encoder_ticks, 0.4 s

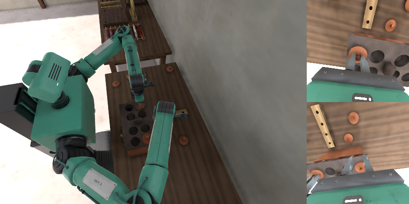R joints 123 41 -111 113 -67 83 -114, 509 -170 999, 0 1 -100, -1 -100 -1, 32. L joints 107 30 -95 123 104 -85 92, 422 63 950, 0 0 -100, 0 -100 0, 15. Torso joints 524. Base. Camera 373 -503 1788, 13 55 -83, 97 -24 0
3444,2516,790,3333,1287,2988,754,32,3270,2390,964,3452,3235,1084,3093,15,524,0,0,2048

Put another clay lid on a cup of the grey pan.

3444,2516,790,3333,1287,2988,754,32,3266,2388,961,3452,3229,1086,3094,32,524,0,0,2048
